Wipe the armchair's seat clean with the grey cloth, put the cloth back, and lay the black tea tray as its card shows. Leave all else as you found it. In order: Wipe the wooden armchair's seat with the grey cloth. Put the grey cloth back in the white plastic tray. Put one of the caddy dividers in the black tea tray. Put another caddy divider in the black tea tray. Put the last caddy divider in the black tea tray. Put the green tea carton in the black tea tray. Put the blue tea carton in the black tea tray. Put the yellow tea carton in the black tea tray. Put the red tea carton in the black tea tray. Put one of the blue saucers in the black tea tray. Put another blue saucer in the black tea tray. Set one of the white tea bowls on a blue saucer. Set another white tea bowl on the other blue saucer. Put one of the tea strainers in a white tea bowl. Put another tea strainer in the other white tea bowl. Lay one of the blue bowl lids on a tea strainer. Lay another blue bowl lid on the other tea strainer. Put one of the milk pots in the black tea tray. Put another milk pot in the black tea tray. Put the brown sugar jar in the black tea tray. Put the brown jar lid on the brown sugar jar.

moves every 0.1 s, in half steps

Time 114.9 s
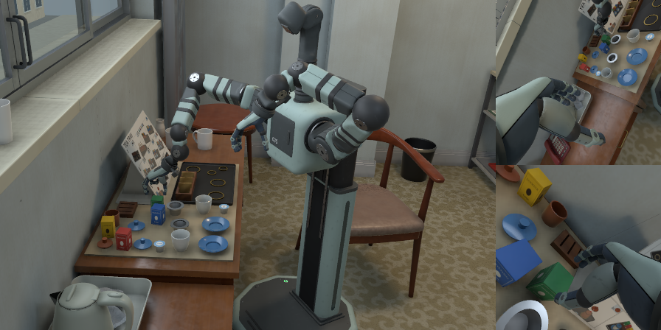C525 R420743690500600500400500507057t513505604i519575605m505574605r492534555e459643734 L510646587516598494591482463070t513502605i517419605m503419605r489419602e581604547

hold
hold
R501500502
hold
R501498502
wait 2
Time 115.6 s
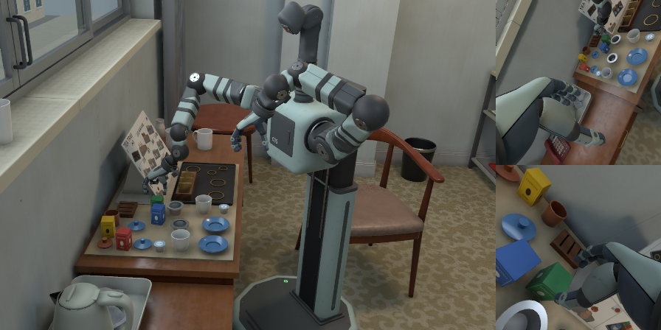C525 R420743691500600500400500507057t513505604i519575605m505574605r492534555e459643735 L510646587516598494591482463070t513502605i517419605m503419605r489419602e581604547

hold
R505516497498498501500
R509534492498496501500
R508542495499496503500
